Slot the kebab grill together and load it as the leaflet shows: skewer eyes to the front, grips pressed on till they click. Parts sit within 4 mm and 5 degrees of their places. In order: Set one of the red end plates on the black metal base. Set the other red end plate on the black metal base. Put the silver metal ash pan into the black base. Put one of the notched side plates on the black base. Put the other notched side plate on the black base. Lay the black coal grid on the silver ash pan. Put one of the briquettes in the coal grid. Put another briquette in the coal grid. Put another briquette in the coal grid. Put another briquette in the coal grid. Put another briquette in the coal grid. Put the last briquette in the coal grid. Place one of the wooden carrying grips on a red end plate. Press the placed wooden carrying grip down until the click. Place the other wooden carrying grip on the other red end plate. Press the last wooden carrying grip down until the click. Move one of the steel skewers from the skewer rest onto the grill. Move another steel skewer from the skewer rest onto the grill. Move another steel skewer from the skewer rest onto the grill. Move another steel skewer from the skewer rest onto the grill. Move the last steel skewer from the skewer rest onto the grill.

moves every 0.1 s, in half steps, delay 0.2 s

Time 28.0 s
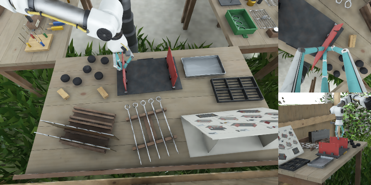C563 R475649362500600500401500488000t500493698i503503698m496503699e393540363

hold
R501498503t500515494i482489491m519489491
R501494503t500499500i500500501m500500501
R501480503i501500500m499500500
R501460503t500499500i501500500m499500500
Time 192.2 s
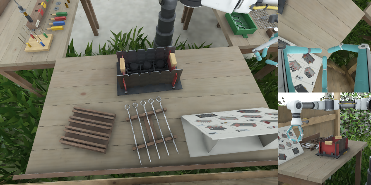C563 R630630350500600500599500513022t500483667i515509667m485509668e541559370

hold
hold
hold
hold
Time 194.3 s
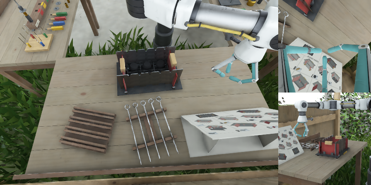C563 R584631329500600500599500517022t500483667i515509667m485509668e500560361

R366500444
R366500444499496502500
R366500444499496502500
R367500442499496502500
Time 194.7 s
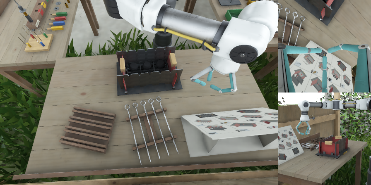C563 R563631320501600500598499519022t500483667i515509667m485509668e484561362

R367502442
R367506442500496500500
R366510444
R366514444499496502500
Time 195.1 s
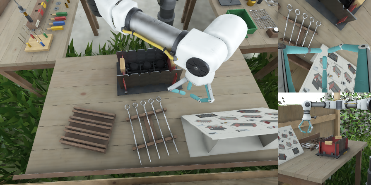C563 R542631310500600500598500521022t500483667i515509667m485509668e471561365

R366518444499496502500
R369524443
R370534444499496502500
R374542447
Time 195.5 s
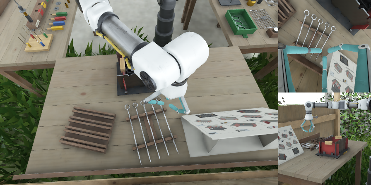C563 R521634301500600500597500523022t500483667i515509667m485509668e462561369

R381558451499496502500
R391570457
R410582463
R432588474497498501500
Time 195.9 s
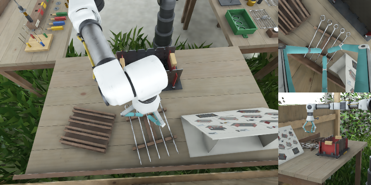C563 R501640292500600501597500525022t500483667i515509667m485509668e458563370

R458580485
R476566493
R491542499
hold
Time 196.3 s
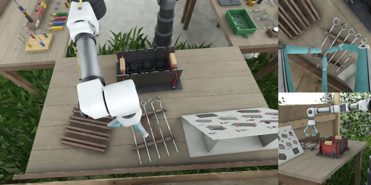C563 R489654286500600500597500526022t500483667i515509667m485509668e459569371

hold
R502498504500500500500
hold
hold
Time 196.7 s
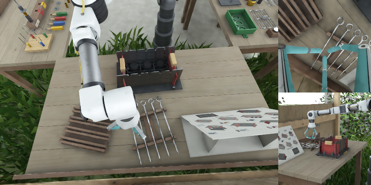C563 R487659286500600500597500526022t500483667i515509667m485509668e460571371

hold
R500496504
hold
R502508504
R504528505
R506552506
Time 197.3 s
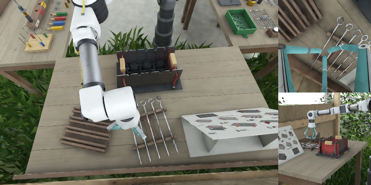C563 R487659286500600500597500526022t500483667i515509667m485509668e460571371

R506568506500502500500
R506570506
R504564505
R504548505
